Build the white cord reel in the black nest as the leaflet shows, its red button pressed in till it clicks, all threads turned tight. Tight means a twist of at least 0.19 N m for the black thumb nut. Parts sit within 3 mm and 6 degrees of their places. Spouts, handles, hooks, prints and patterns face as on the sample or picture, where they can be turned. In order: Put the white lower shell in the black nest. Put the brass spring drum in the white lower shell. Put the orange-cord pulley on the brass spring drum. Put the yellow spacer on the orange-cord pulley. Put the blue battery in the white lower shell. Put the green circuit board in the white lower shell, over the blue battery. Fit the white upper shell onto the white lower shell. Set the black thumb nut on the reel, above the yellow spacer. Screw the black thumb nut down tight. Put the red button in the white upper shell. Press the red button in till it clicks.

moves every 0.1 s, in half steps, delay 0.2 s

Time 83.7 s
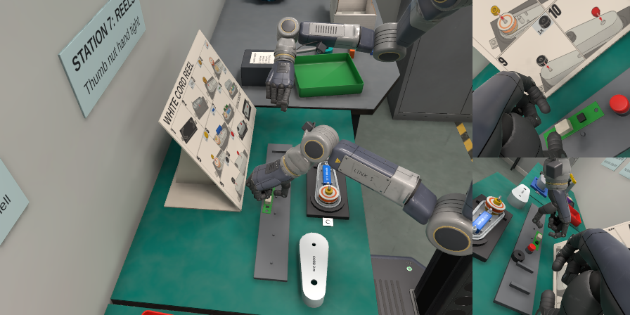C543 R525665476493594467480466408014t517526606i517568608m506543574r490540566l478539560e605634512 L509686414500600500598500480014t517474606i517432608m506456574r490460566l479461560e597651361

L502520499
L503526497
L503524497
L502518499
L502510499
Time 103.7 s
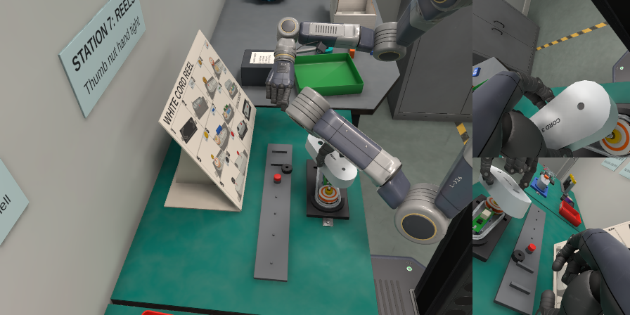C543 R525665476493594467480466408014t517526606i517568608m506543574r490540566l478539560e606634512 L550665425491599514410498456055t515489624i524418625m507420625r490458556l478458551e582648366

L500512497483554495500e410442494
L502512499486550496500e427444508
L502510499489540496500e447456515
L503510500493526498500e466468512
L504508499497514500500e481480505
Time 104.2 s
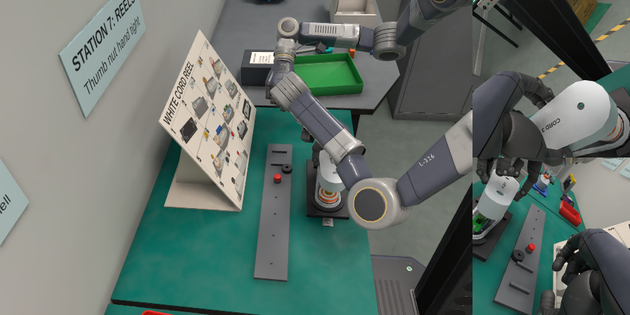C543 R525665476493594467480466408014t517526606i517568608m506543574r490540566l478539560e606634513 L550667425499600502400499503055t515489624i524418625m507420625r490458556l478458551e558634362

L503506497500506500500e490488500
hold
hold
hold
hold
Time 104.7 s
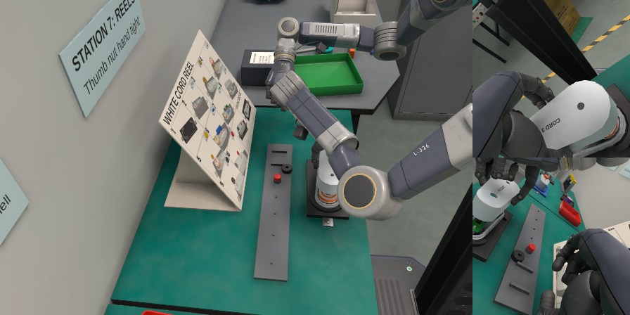C543 R525665476493594467480466408014t517526606i517568608m506543574r490540566l478539560e606634512 L550669425500600500401500513055t515489624i524418625m507420625r490458556l478458551e553629363

L502502499e490492498
L502506499e489490496
L500508497e492492496
L503508497e492492496
L503510497e492490496
L503510497e493492498
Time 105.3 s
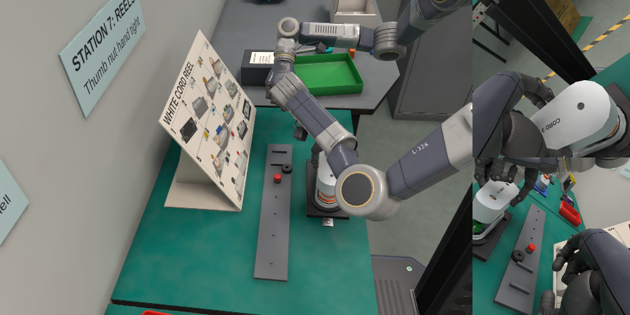C543 R525665476493594467480466408014t517526606i517568608m506543574r490540566l478539560e606634513 L550671425500600500401500513055t515489624i524418625m507420625r490458556l478458551e551628362

L502510499e492492499
L500510497e492490499
L500508497e492490499
L502508499e492492499
L503510497e493492501
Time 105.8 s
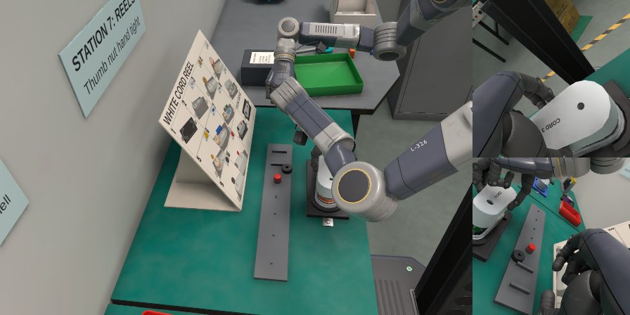C543 R525665476493594467480466408014t517526606i517568608m506543574r490540566l478539560e606634513 L550674425500600500401500513055t515489624i524418625m507420625r490458556l478458551e549625361

L502510499
L502510499
L503510497
L503510497
L500512497
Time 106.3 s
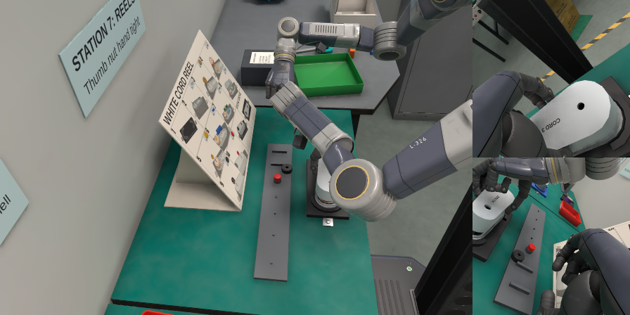C543 R525665476493594467480466408014t517526606i517568608m506543574r490540566l478539560e606634513 L550677425500600500401500512055t515489624i524418625m507420625r490458556l478458551e548624361

L502514499
L503514497
L503514497
L503510497
L502504499
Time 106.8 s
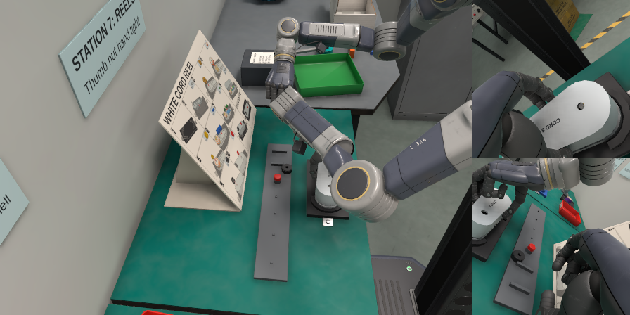C543 R525665476493594467480466408014t517526606i517568608m506543574r490540566l478539560e606634512 L550680425500600500401500512055t515489624i524418625m507420625r490458556l478458551e549625361

hold
L502500499
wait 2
Lt500492500i499504500m500505499
Lt500497500i500501500m500502500
Lt500501500i500499500m500499500
Lt500502500i500498500m500498500
Lt500503500i500496500m500496500
Lt500503500i500496500m500496500
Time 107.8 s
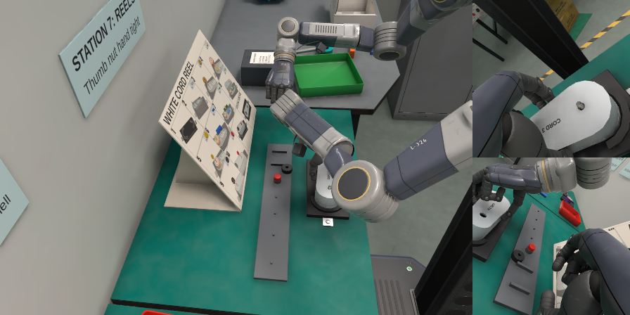C543 R525665476493594467480466408014t517526606i517568608m506543574r490540566l478539560e606634512 L550682425500600500401500513057t515490625i524417625m507419625r490458556l478458551e549626362

Lt500502500m500496500r500501501l500501501
Li500499500r501503503l500500503
Lr500502506l500501504
Ll501502506
Lr500500503
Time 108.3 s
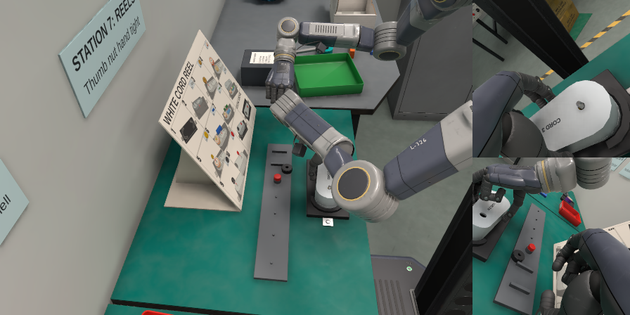C543 R525665476493594467480466408014t517526606i517568608m506543574r490540566l478539560e606634513 L550682425500600500401500513064t515493625i524413625m507414625r490460558l478458553e550626362

Lr500500502l500500502
Lr500500502l500500502
Rt500496500i500504499 Lr500500502
R502500493503504500500t499494500i499506499 L502496496r500500502
R501500486507510499500i499505500 L502492496r500500502l501501501
R503502472512520498500t500497500 L502482496
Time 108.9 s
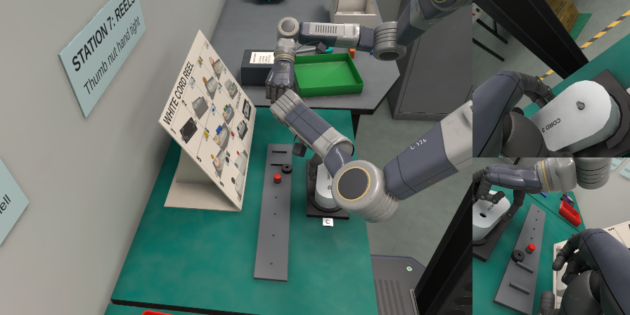C543 R525665476493594467480466408017t517524606i517570607m506543574r490540566l478539560e606634513 L550682425500600500401500513065t515493625i524413626m507414625r490460564l478460559e549626362

R503504459517528496500 L501474494501498502500
R501506445522538492500 L494466487507490505500
R501510435526548491500 L488464479513480510500
R499512426524556491500 L483466470520470515500
R498514422520560489500e506528451 L478468461524462517500e538522414
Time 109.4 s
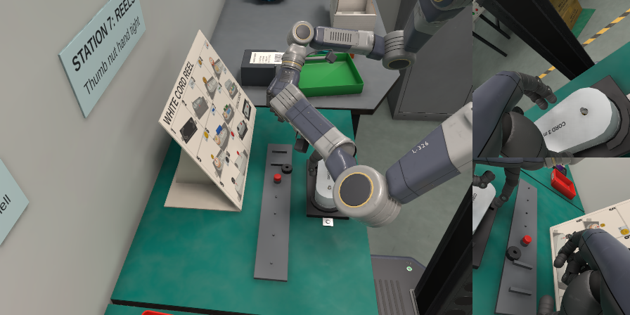C543 R525667467492598484455482413023t517520606i516573608m506543574r490540566l478539560e611639507 L549676424497600503400497507065t515493625i524413626m507414625r490460566l479461560e549625358

R498520424512558490500e501528445 L474474452525452518500
R498526432506556492500 L468480448525446518500
R500534446504548492500 L464482447524442514500
R501538460501536494500 L460484445520440509500
R501542476500522497500 L457486445517438502500
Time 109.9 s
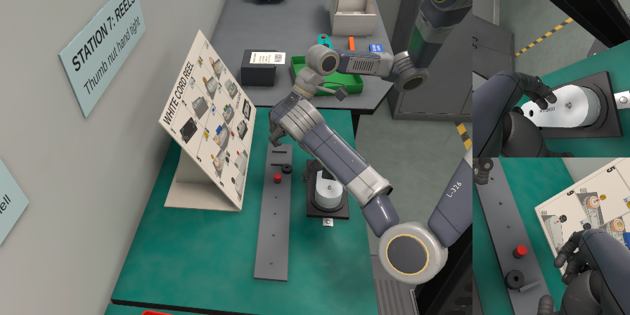C543 R524673448497600500416498446023t517520606i516573608m506543574r490540566l478539560e614647492 L540668412476595520408484463065t515493625i524413626m507414625r490460566l479461560e563633336

R501542489500512497500 L454486444515436496500
R500538497 L453488446514438489500
R501532502e513504487 L454492447515442483500
R501520502e509502492 L457494447518446475500
R503512500e506502495 L459494450520452468500
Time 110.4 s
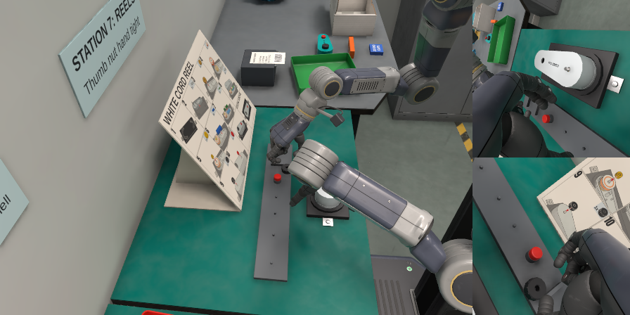C543 R524683443501600500409501460023t517520606i516573608m506543574r490540566l478539560e617650481 L527665397468593517445496417065t515493625i524413626m507414625r490460566l479461560e585642330

Re504500499 L463498455522458464500
L467500460522464461500
L473500467521470465500
L480500475517478473500
L486500483512486483500
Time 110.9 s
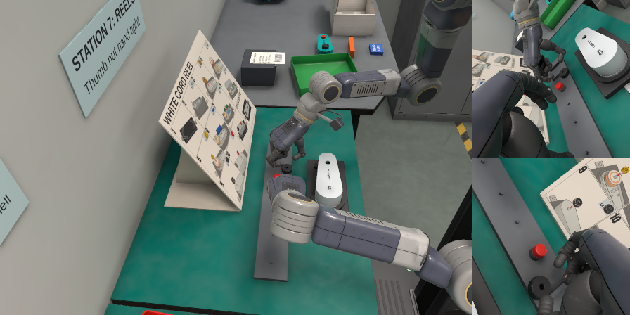C543 R524686443500600500409500459023t517520606i516573608m506543574r490540566l478539560e619650479 L517664384491596527487526404065t515493625i524413626m507414625r490460566l479461560e587642329

L492500491507492489500
hold
hold
hold
hold
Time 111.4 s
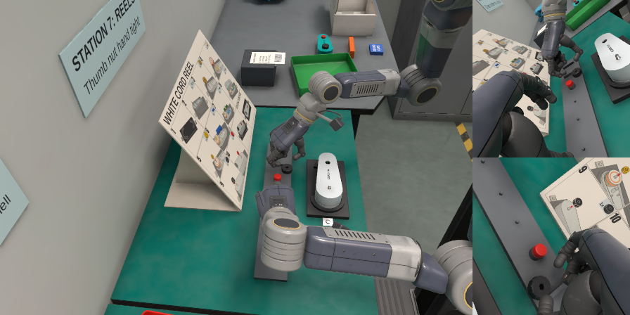C543 R524686443501600500409501459023t517520606i516573608m506543574r490540566l478539560e619650479 L515665381500594534500534406065t515493625i524413626m507414625r490460566l479461560e585641329

R503500503
R504500505 L504500502
hold
L503500503
hold
hold
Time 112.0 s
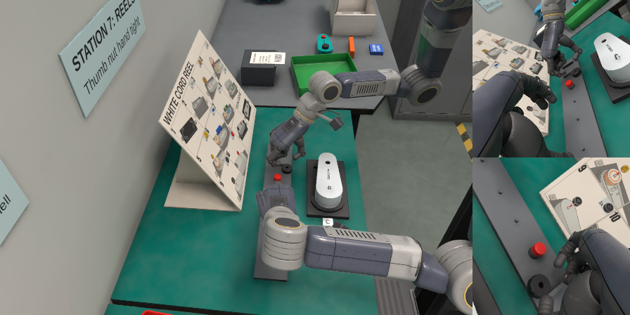C543 R524686443501600500409501459023t517520606i516573608m506543574r490540566l478539560e619650479 L515665381500594534499534406065t515493625i524413626m507414625r490460566l479461560e585641329

R501506502 L503498500
R503514503
R504522502
R503528500
R503526500
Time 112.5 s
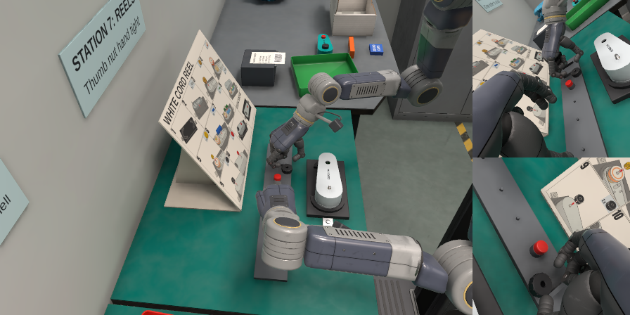C543 R524688444501600500409501459023t517520606i516573608m506543574r490540566l478539560e620650479 L515665382500594534499534406065t515493625i524413626m507414625r490460566l479461560e585641329

R503520500
R503512500
hold
hold
Rt500503500i501496500
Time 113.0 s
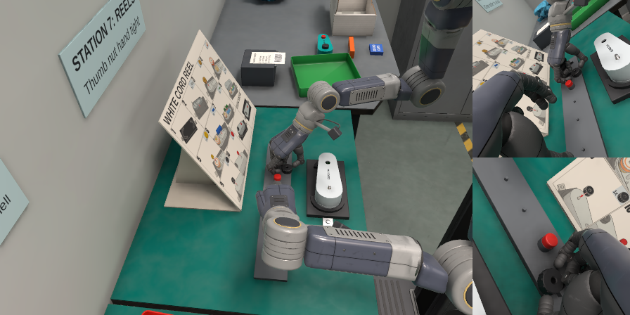C543 R524694443501600500409501459023t517520606i516573608m506543574r490540566l478539560e621651478 L515665382500594534499534406065t515493625i524413626m507414625r490460566l479461560e585641329

Rt500504500i501495500
R503500500i500495500
Rt500504500i500495500
Ri500495500
Ri501495500
Rt500499500i500499499
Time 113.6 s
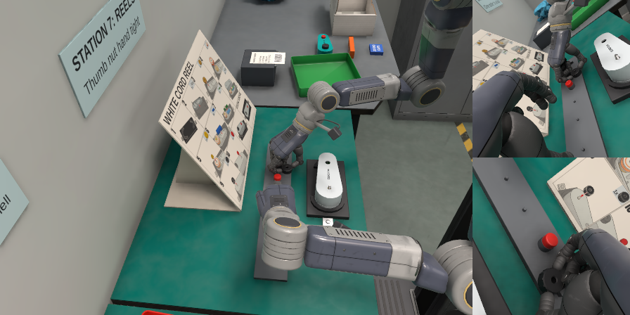C543 R524694443501600500409501459016t517524606i517567608m506543574r490540566l478539560e621651478 L515665382500594534499534406065t515493625i524413626m507414625r490460566l479461560e585641329

Rt500502499i500497498m500500497r500500497l501501498
hold
Rt501504499i501496499m500500497r500500497l501500497
Ri501495499m500500497r500500497l501500498
Rt500503499m500500497l500500498
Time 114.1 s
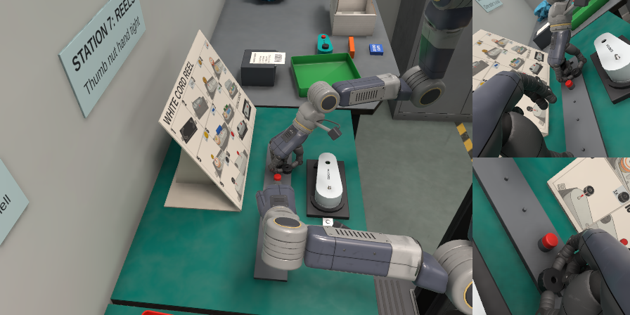C543 R524694443501600500409501459014t517525606i517566608m506543571r490540563l479540558e621651478 L515665382500594534499534406065t515493625i524413626m507414625r490460566l479461560e585641329

Rm500500497r500500497l500500498
hold
R504498502m500500497r500501498l501501498
R504496502
R503490500
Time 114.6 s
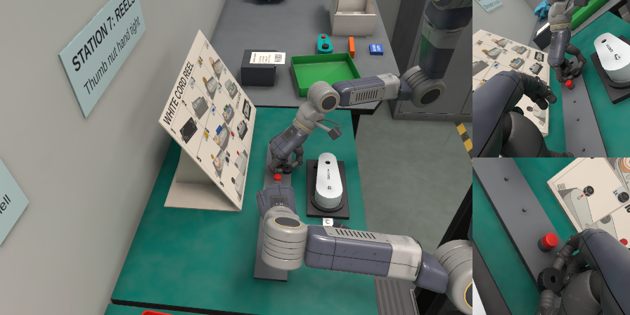C543 R524694443501600500409501459013t518526606i518566608m506544567r490540560l479539555e621651478 L515665382500594534499534406065t515493625i524413626m507414625r490460566l479461560e585641329

R503482500m500501499r500501498l500501498
R503470500
R504460502
R506454498498494501500
R509450492498486501500
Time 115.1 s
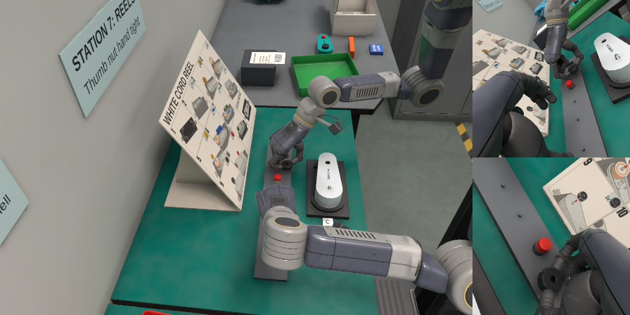C543 R524690443501600500409501459014t518526606i518566608m506544565r490541558l479541552e620651478 L515665382500594534499534406065t515493625i524413626m507414625r490460566l479461560e585641329

R516452485500474500500
R521458478500464500500
R526470471501452502500
R531480465500442503500
R534486462499436506500
